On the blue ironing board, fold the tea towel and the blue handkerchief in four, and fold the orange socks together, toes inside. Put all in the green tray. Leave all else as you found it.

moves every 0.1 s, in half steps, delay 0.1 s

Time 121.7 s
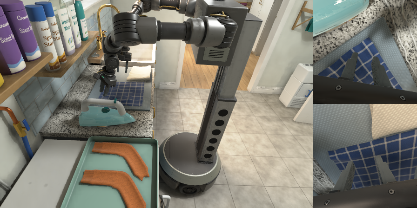C537 R454647529495598482600505498044e487549587 L435651468470595500439481577030e479549423

L528492499479578490500e500494498
L526492501479580490500
L526494501481580488500
L526490501483580488500e500492500
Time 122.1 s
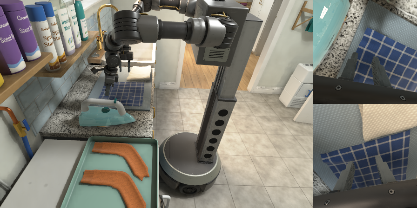C537 R457647530500598482600500499044e487549588 L440649468477597500488497599030e480548422

L528492499483580488514
L528492499485582488500
L526492501487582491500e502490496
L526492501489582489500e503492494
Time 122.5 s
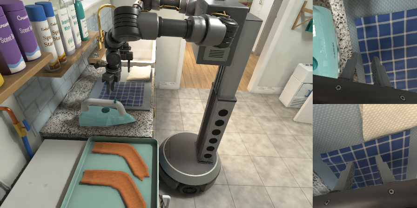C537 R457647530500598482600500499044e487548588 L446647468485599500544507590038e480545423

L528492499489580489500
L526490499491580489500
L528492499493582489500
L526490501495582489500
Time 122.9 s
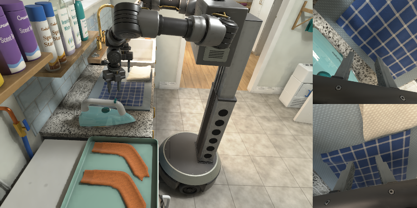C537 R457647530500598482600500499044e487548588 L451646468492600500586507551044e480542423

L524492501497576490500e500496500
L520494500499560490500e501502494
L514496500499542494500
L508498499500522496500
